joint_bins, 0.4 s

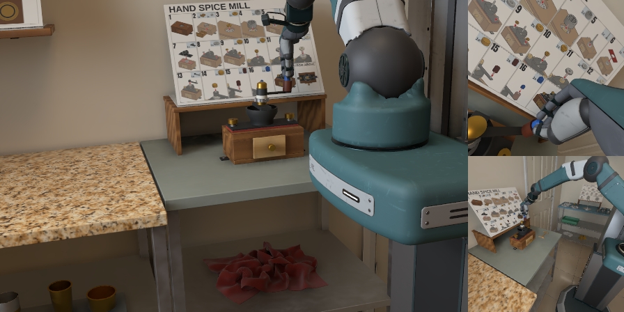R joints 100 45 69 28 3, -53 -713 1051, 3 -2 -100, -22 -97 1, 6, tips 15 35 125, 21 58 126, 4 54 125. Torso joints 672. Base. Camera 468 748 1273, -23 -93 -28, -97 25 -5

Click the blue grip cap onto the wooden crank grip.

128 132 127 125 128 0 128 128 128 128 128 128 128 128 128 128 128 128 128
